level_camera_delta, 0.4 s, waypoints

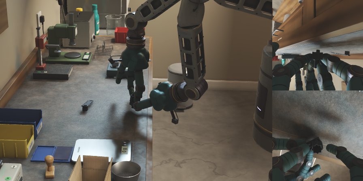R 8 834 1913, 0 100 0, -29 -1 96, 49, tips 0 -39 230, 37 154 214, 0 38 234, -37 160 211. L 40 866 1872, -60 51 62, -72 -1 -69, 19, tips 0 24 230, 37 -124 233, 0 -23 235, -37 -124 233. Camera 910, 1 39 92, 100 -2 0

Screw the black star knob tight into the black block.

R501500497499538500510t500489502i500509493m500500500r500504497 L499499502500500500485t500484494i500499500m500527489r500500499
